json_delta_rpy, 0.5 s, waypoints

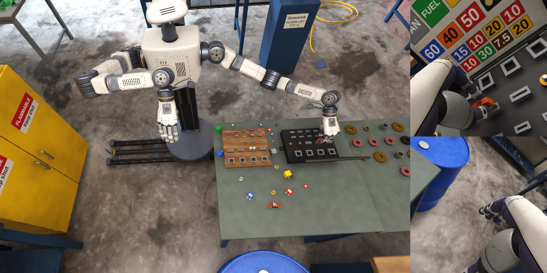R 521 19 1220, 0 0 -100, 100 0 0, 96, tips 15 -12 123, 21 106 124, 4 106 125, -13 107 122, -28 104 102. L 482 750 971, 10 1 -100, -99 -3 -10, 0, tips 15 -38 124, 16 -56 125, 7 -45 63, -10 -43 56, -22 -42 50. Base. Camera 1036 154 2019, -50 -1 -86, 5 100 -4

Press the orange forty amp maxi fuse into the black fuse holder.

{"right": {"position": {"x": -0.2, "y": -0.1, "z": 0.1}}, "left": {"position": {"x": -0.5, "y": 0.0, "z": -9.5}, "rotation": {"roll": 0.0, "pitch": -0.4, "yaw": 0.8}, "thumb": {"thumb_x": 1.6, "thumb_y": -13.8, "thumb_z": -4.7}, "index": {"index_x": 2.1, "index_y": 13.7, "index_z": -5.5}, "middle": {"middle_x": -0.1, "middle_y": -0.2, "middle_z": 0.7}, "ring": {"ring_x": -0.1, "ring_y": 0.6, "ring_z": 0.3}, "little": {"little_x": 0.5, "little_y": 0.4, "little_z": 0.3}}, "base": {"forward": 0.0, "left": 0.1, "turn_left": 0.0}}
